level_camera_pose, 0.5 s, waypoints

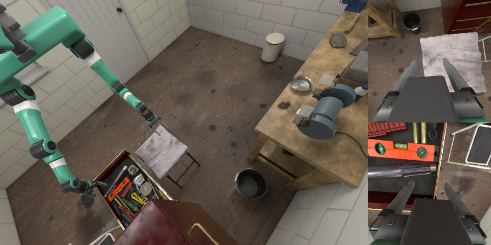R -805 1002 93, 0 100 -2, -67 -1 -74, 80. L -380 1001 503, 35 88 -33, -69 0 -73, 70. Base. Camera 1106, -18 86 48, 98 21 0
R299751273500600498433499426080 L405750376535588467431500427070 B500500500

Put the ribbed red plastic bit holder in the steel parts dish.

R304744260506598484433492427080 L383747365527584453413500451050
